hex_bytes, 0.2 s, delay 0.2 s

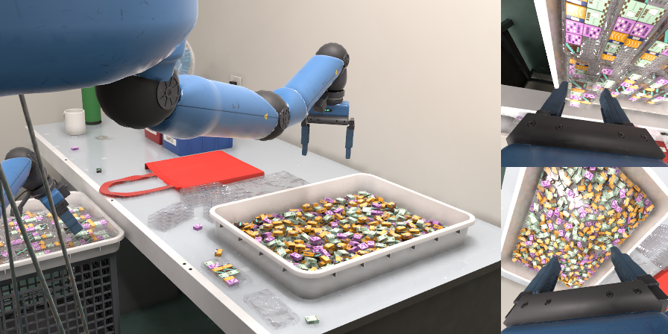R 192 413 1356, 0 100 0, -98 0 20, 94. L -470 650 1431, 41 87 28, -56 0 83, 61. Camera 1410, 0 32 95, 100 -2 0

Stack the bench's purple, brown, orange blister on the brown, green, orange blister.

8007FF8008008008000008577FC8968058107F771D
